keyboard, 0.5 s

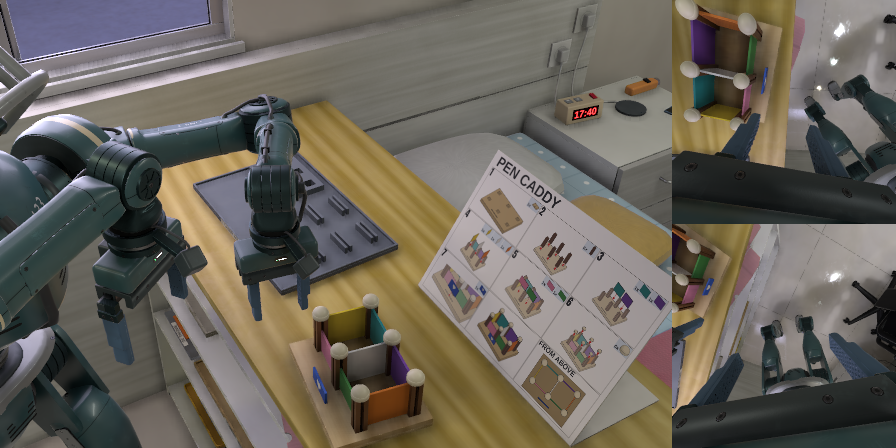R -218 649 663, 0 100 0, -37 0 -93, 110. L -79 780 828, 1 100 -1, -94 1 -34, 60. Base. Camera 980, 0 60 80, 100 -1 0

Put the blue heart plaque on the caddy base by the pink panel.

L> a5 r1 w2
